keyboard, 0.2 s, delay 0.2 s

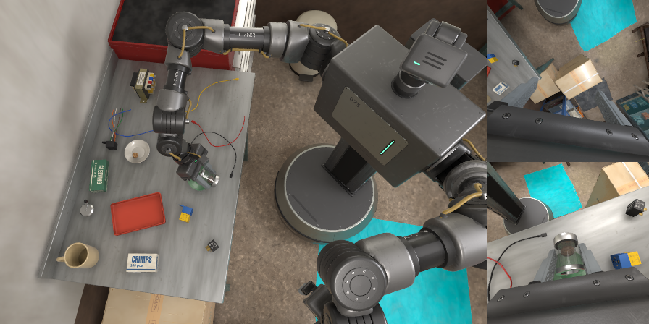R -133 1077 331, 45 84 -30, -31 -16 -94, 43. L 148 745 -55, 0 100 0, 64 0 -77, 110. Base. Camera 1135, -2 94 34, 100 2 0

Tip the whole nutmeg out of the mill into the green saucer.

R> f2 k1 l2 x10
